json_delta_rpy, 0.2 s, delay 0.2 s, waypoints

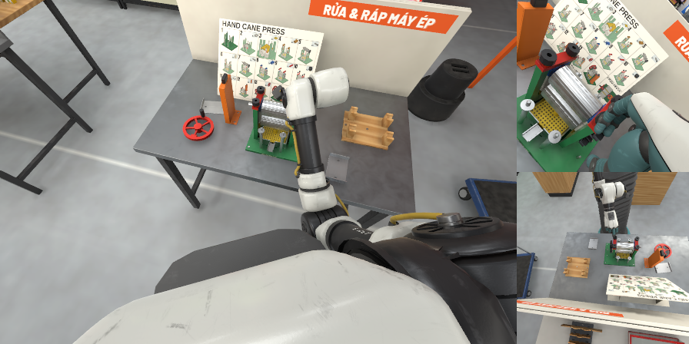R 489 -267 220, 0 -1 -100, 97 -23 0, 30, tips 15 23 124, 23 65 124, 6 70 125, -10 40 66, -22 39 60. Base. Camera 54 -19 733, 47 -12 -87, -25 -97 0

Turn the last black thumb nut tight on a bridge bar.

{"arm": {"position": {"x": 13.3, "y": 20.0, "z": -1.0}, "rotation": {"roll": 0.6, "pitch": 0.2, "yaw": 0.3}, "grip": 0.33, "thumb": {"thumb_x": 0.1, "thumb_y": 0.0, "thumb_z": 0.0}, "index": {"index_x": 0.5, "index_y": 5.9, "index_z": 1.3}, "middle": {"middle_x": -0.4, "middle_y": 1.4, "middle_z": 0.1}, "ring": {"ring_x": 0.0, "ring_y": -0.1, "ring_z": 0.0}, "little": {"little_x": 0.9, "little_y": 0.0, "little_z": -0.2}}, "base": {"forward": 0.4, "left": 0.0, "turn_left": 0.0}}
